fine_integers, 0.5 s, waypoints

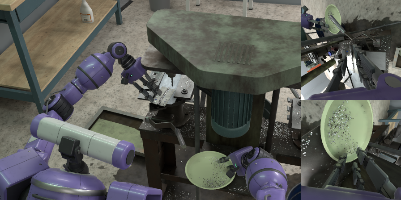R 670 -393 44, 48 49 -73, 51 52 68, 25. L 839 -37 213, 0 -60 -80, 0 80 -60, 26. Camera -426 -532 1287, 72 29 -63, 32 -95 -8
67022,-39278,4443,10152,24865,9813,2518,83942,-3684,21347,-48,29752,-9964,2570

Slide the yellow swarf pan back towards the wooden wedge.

68878,-43714,3613,10164,24850,9804,2517,83977,-3438,21633,-52,29753,-9966,2572
